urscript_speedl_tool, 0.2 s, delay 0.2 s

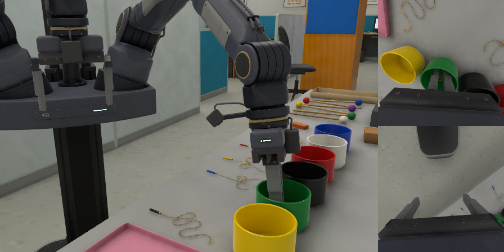R -216 146 649, 0 100 0, 94 0 33, 110. L 142 284 513, 11 97 -21, 33 17 93, 11. Camera 320, 0 29 96, 100 1 0

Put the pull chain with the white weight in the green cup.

speedl(in_tool([0.000, 0.000, 0.000, 0.00, 0.00, 0.00]), a=5) # right
rq_move(0) # right
speedl(in_tool([-0.007, -0.007, -0.043, 0.00, 0.00, 0.00]), a=5) # left
rq_move(220) # left
